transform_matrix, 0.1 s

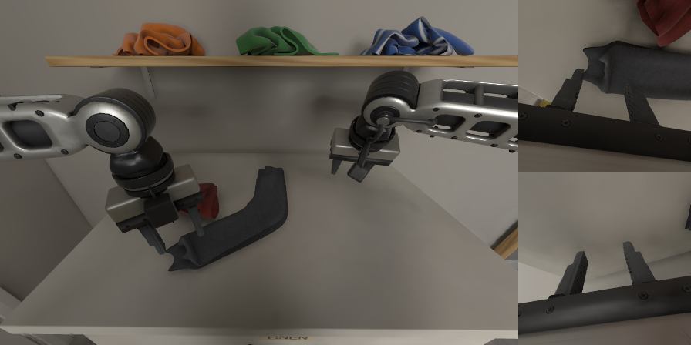R 512 -216 884, 48 -13 -86, 26 96 0, 49. L 345 138 850, 4 -8 -100, 49 -87 9, 55. Base. Head 0 32. Camera 129 0 1118, 85 0 -53, 0 -100 0
right matrix: -0.834 0.264 0.485 0.512 0.229 0.965 -0.130 -0.216 -0.502 0.002 -0.865 0.884; gripper: 0.049
left matrix: 0.872 0.487 0.043 0.345 0.489 -0.868 -0.080 0.138 -0.002 0.091 -0.996 0.850; gripper: 0.055
base: 0.000 0.000 0.000
head: -0.001 0.560

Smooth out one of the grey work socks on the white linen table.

right matrix: -0.835 0.268 0.480 0.513 0.232 0.963 -0.134 -0.216 -0.499 0.000 -0.867 0.884
left matrix: 0.872 0.488 0.043 0.345 0.490 -0.868 -0.080 0.139 -0.002 0.091 -0.996 0.850
